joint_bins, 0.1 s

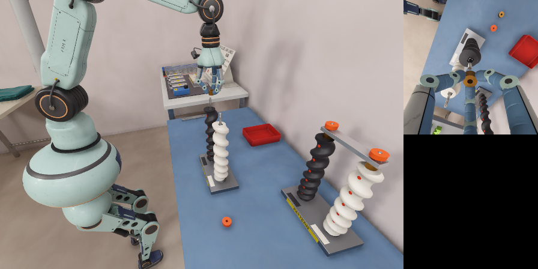R joints 27 18 86 4 70 -8, 449 -222 372, -2 1 -100, 94 -34 -2, 18, tips 0 -18 146, 14 9 146, -15 8 146. Torso joints 269. Base. Camera 78 -774 619, 41 72 -56, 84 -53 -7

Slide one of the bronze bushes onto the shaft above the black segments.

128 129 129 129 127 128 6 128 128 128 128 128 128 128 128 128 128 128 128 128
